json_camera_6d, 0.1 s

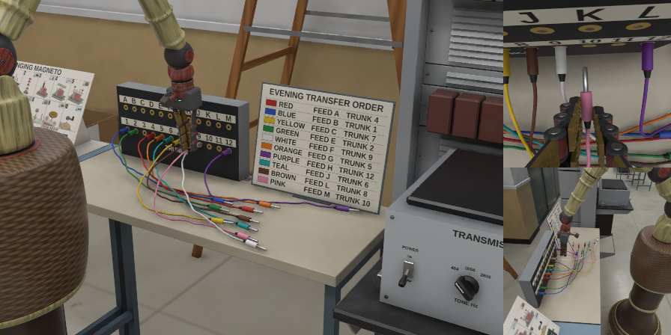R -182 -70 2031, 7 88 46, 85 19 -50, 13. Base. Camera 803, -1 -93 -36
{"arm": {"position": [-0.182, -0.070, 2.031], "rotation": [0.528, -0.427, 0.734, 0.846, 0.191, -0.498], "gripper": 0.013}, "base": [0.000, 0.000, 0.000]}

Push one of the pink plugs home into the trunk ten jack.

{"arm": {"position": [-0.171, -0.060, 2.044], "rotation": [0.529, -0.434, 0.730, 0.845, 0.187, -0.501], "gripper": 0.000}, "base": [0.000, 0.000, 0.000]}
